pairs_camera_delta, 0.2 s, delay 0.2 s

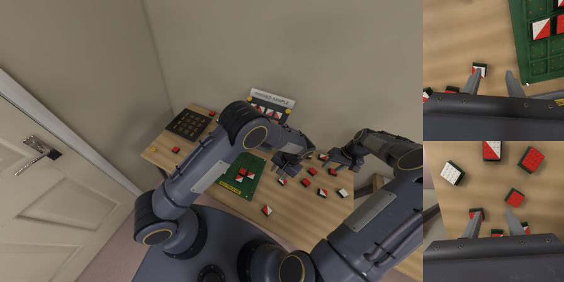R 578 130 721, 0 60 80, -93 -30 23, 46. L 315 152 702, 0 60 80, -65 -61 46, 46. Base. Camera 1546, 0 -60 -80

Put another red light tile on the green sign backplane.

R: position x=+51 y=+11 z=+20 rotation rx=-0.2 ry=-0.4 rz=-0.8 | L: position x=+40 y=+26 z=+9 rotation rx=-0.1 ry=+1.3 rz=+1.7 | base forward=+0 left=+0 turn_left=+0.0
